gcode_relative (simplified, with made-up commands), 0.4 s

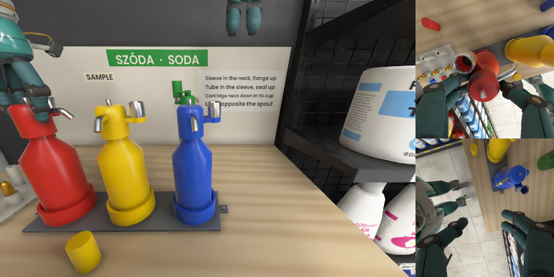R 366 -36 366, -1 1 -100, 98 -18 -1, 59, tips 0 -39 145, 12 38 147, -12 37 147. L 479 325 242, 0 1 -100, -36 -93 -1, 41, tips 0 28 144, 12 -29 146, -12 -29 146. Base. Camera 200 -1 302, 93 -1 -37, -1 -100 0

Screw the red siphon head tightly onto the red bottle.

T1 G91 G1 X0.0 Y0.0 Z0.0 A0.0 B0.0 C0.0 S59.7
T2 G91 G1 X0.1 Y0.3 Z21.2 A0.0 B0.0 C0.2 S46.5
T2 M100 (thumb) 0.0 34.1 12.2
T2 M100 (index) 0.0 -28.8 7.7
T2 M100 (middle) 0.0 -27.8 7.7
